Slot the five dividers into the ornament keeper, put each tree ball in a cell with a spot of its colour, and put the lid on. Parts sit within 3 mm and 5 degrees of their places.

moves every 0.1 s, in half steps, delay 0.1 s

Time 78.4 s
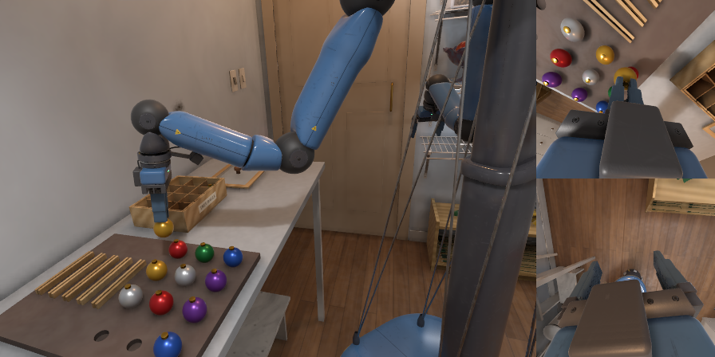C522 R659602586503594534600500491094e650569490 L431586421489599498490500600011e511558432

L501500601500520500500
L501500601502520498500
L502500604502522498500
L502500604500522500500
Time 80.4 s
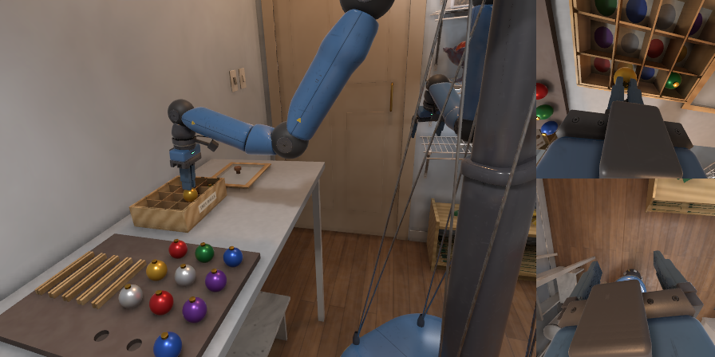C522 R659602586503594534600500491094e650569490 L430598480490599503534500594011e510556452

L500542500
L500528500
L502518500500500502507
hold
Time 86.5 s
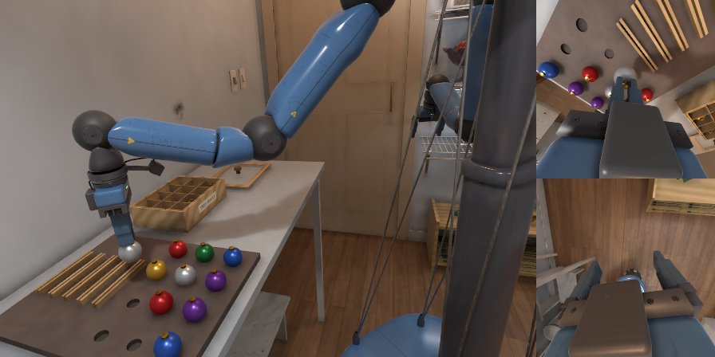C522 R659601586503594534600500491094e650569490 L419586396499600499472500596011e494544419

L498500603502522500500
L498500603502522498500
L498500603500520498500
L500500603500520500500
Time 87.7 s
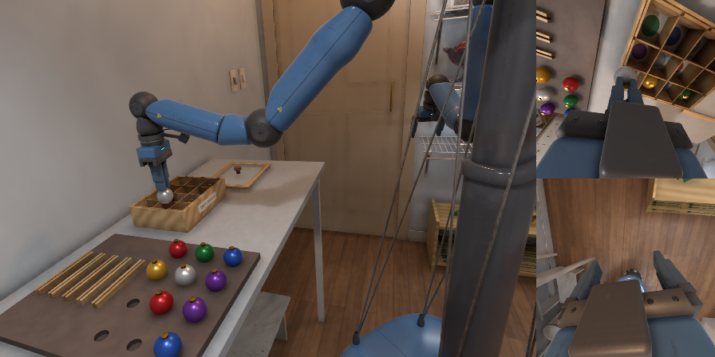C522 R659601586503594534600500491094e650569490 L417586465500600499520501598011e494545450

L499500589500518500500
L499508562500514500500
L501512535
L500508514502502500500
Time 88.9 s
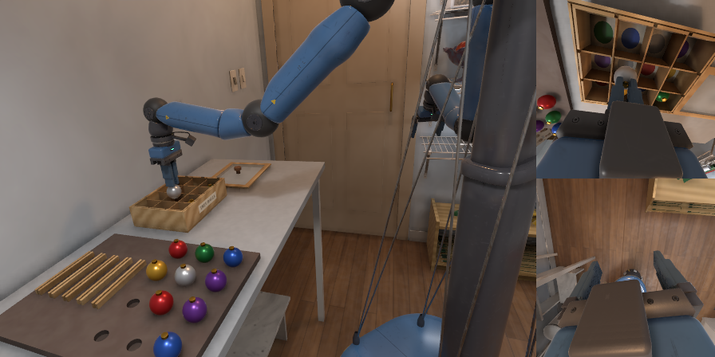C522 R659602586503594534600500491094e650569490 L416596485499600501534500594011e492541459

L502544500
L502530500
L500516500500500500507
L500506500
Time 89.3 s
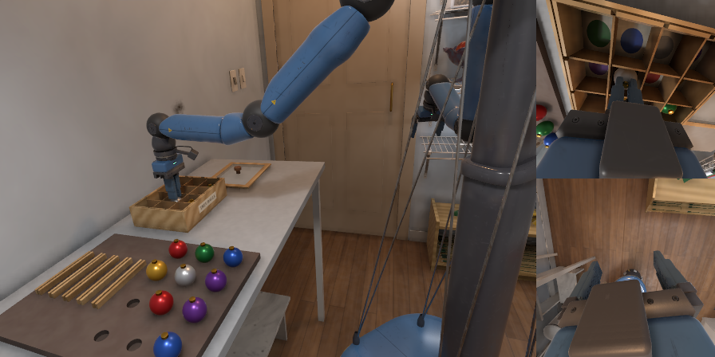C522 R659601586503594534600500491094e650569490 L416604485499600501534500594011e492542459

hold
hold
hold
hold
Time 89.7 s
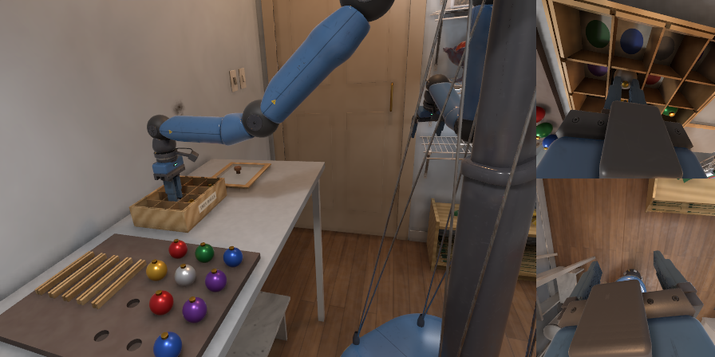C522 R659602586503594534600500491094e650569490 L416605485499600501534500594018e492541459

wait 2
L500480500
L501460496
L506446477500494502500
L512444449500488502508
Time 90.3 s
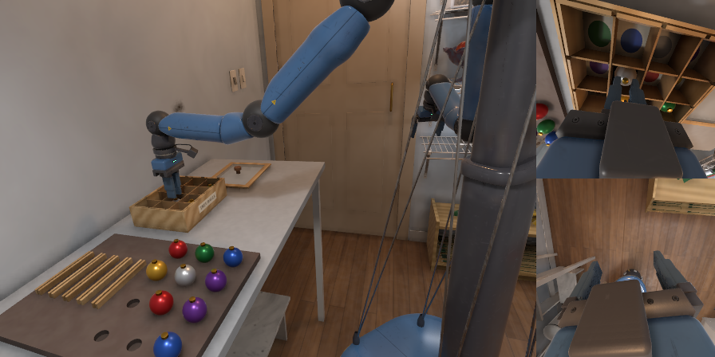C522 R659602586503594534600500491094e650569490 L416601485499600501534500594018e493542458

L518464422500484500500
L521488402500480500500
L523500392500476502500
L523502392500476502500
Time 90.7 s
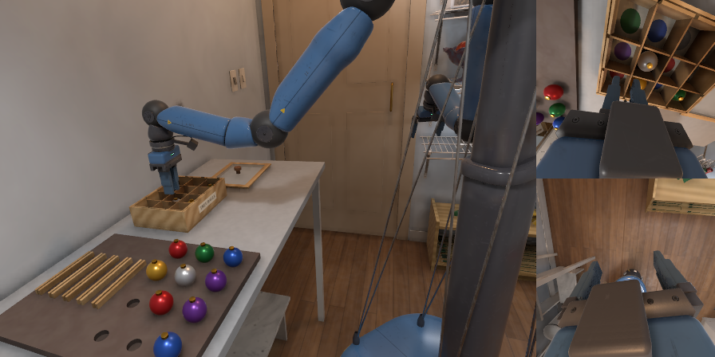C522 R659602587503594534600500491094e650569490 L420593470498600501522500597026e498548451

L524502394500478502500
L524502394500478502500
L524502394500476500500
L524502394500476500500
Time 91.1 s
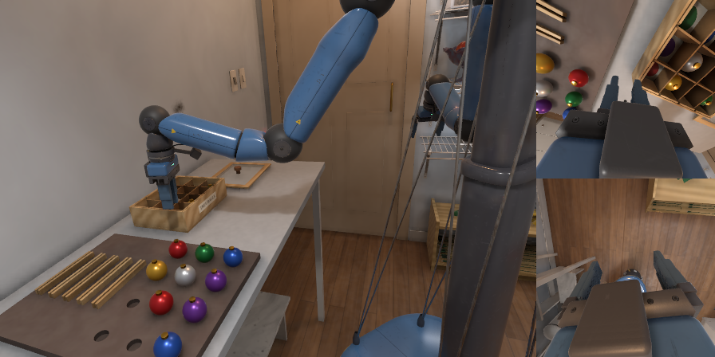C522 R659602586503594534600500491094e650569490 L426594443495600500502500600026e507556438

L524502394500476502500
L522502394498476502500
L522502394498478502500
L524500394498478502500
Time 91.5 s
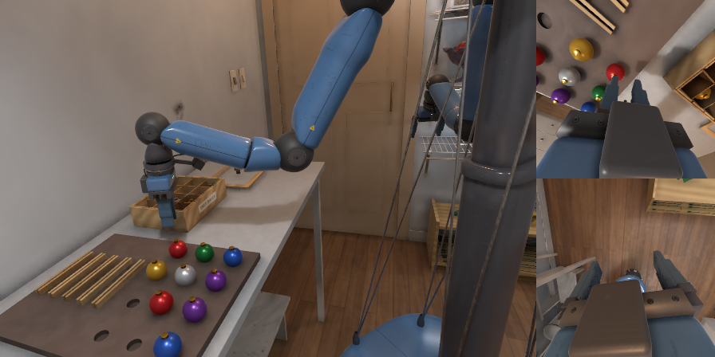C522 R659601586503594534600500491094e650569490 L431594422495600500486500599026e511558432

L524500394500476502500
L524502394500476502500
L524502394498478502500
L522502394498478502500
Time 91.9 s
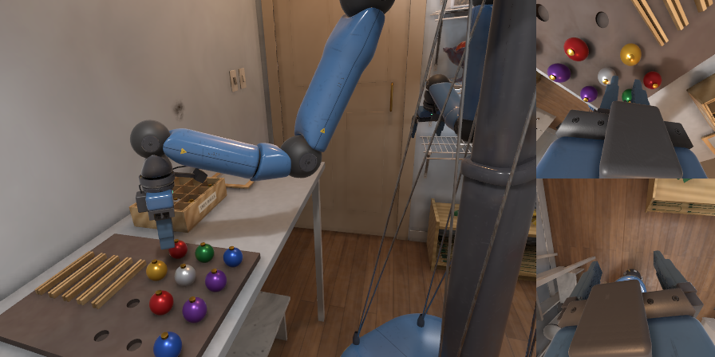C522 R659602586503594534600500491094e650569490 L438594396493600498467499594026e514558422

L522500396498476500500
L524500396498476502500
L524500394498478502500
L524502396498478502500
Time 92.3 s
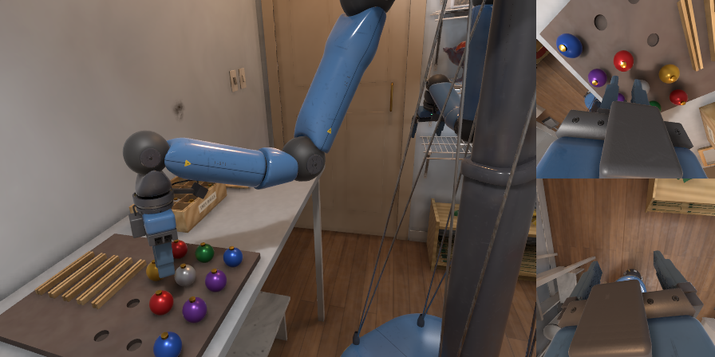C522 R659601586503594534600500491094e650569490 L442595376492600496452500588026e514557415

L521500400498478502500
L520502408498480500500
L514506433498486502500
L510514463500492502500
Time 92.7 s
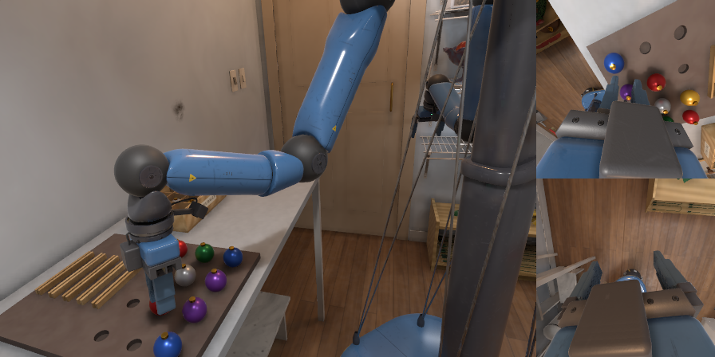C522 R659601586503594534600500491094e650569490 L448595352493600494438500578026e513552404

L504512486500496500500
L500502498
hold
hold
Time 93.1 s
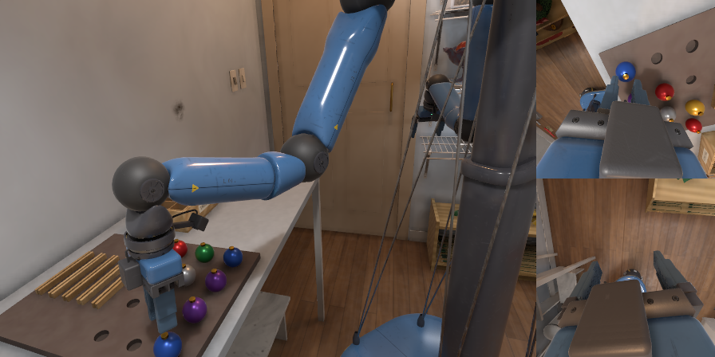C522 R659601586503594534600500491094e650569490 L449597349492600494436500576026e514552403

L498510500
L496522497498500502500
L496528497
L498530498
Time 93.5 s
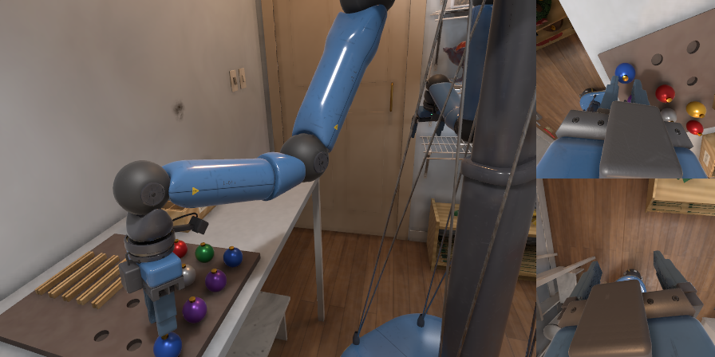C522 R659601586503594534600500491094e650569490 L449599348492599493436500576026e514552404

L498524500
L500514500
L500506500
hold
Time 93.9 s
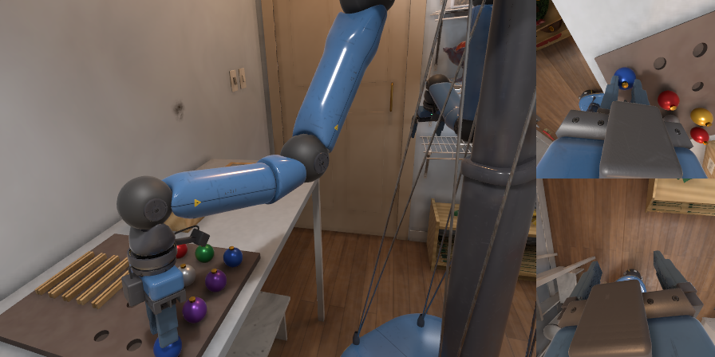C522 R659601586503594534600500491094e650569490 L448605348492599493436500576026e514552404

hold
L500498500500500500483
hold
L500500500
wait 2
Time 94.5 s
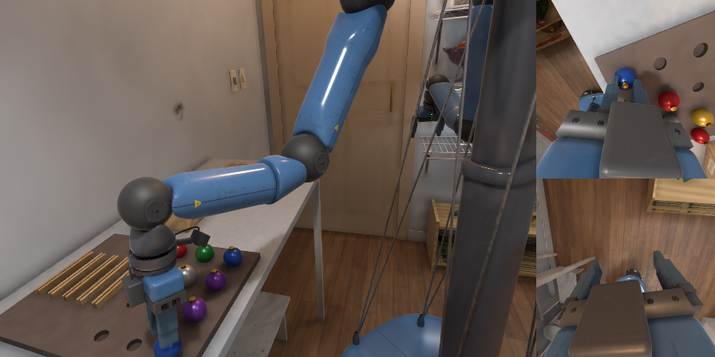C522 R659601586503594534600500491094e650569490 L448605348492599493436500576024e514552404

hold
hold
L500500500500500500497
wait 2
L500484500
L500462502
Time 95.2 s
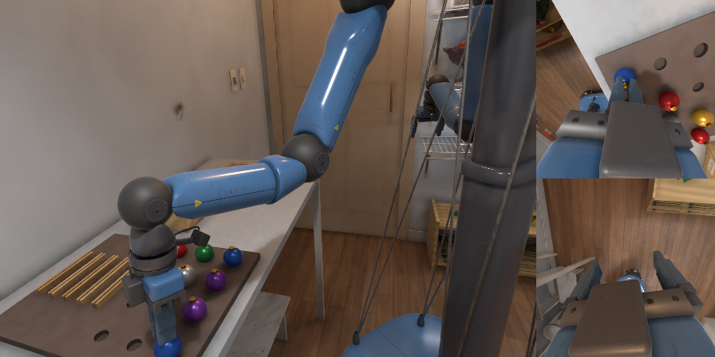C522 R659602586503594534600500491094e650569490 L448604348492599493436500576011e514553404

L499436504
L496422514500504500500
L488430541500510500500
L481452572500516500500
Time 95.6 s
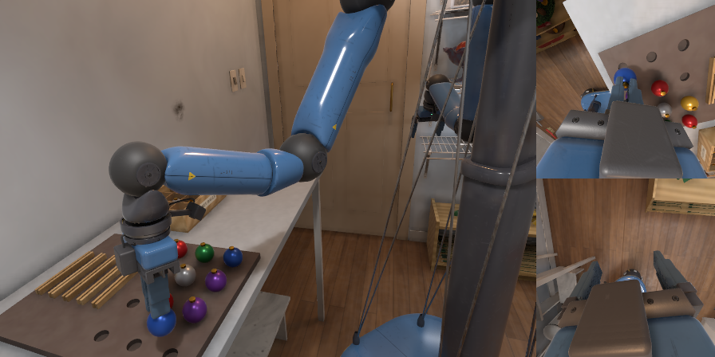C522 R659601586503594534600500491094e650569490 L447590351491599492437500578011e513552404

L476478591500520498500
L473494597500522498500
L473500599502524500500
L477500600502524500500
